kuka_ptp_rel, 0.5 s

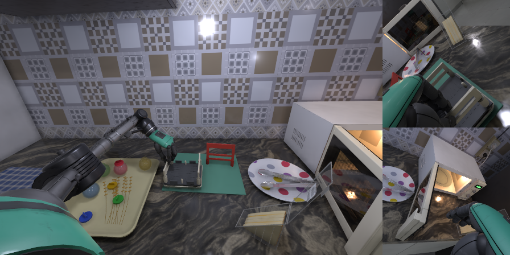R joints -2 132 36 116 113 -65 48, 428 -204 396, 0 0 -100, 100 0 0, 96, tips 15 -12 123, 21 106 124, 4 106 125, -13 107 122, -28 104 102. L joints 62 55 -40 42 106 -97 -94, 503 466 92, 2 -12 -99, -23 97 -12, 0, tips 16 -39 124, 20 -54 126, 4 -51 123, -12 -48 121, -27 -49 110. Torso joints 318. Base. Head 34 23. Camera 102 52 517, 74 52 -43, 56 -83 -3

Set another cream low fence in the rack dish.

R: PTP_REL {A1 -0.07, A2 0.10, A3 0.05, A4 -0.06, A5 0.03, A6 0.02, A7 0.02}
L: PTP_REL {A1 -0.17, A2 -0.39, A3 -0.02, A4 -0.71, A5 -0.18, A6 0.21, A7 -0.60}
L: SET_thumb({thumb_x 0.1, thumb_y 22.3, thumb_z 11.0})
L: SET_index({index_x 0.3, index_y -18.8, index_z 8.7})
L: SET_middle({middle_x -0.5, middle_y -4.8, middle_z 2.1})
L: SET_ring({ring_x -0.9, ring_y -2.5, ring_z 1.9})
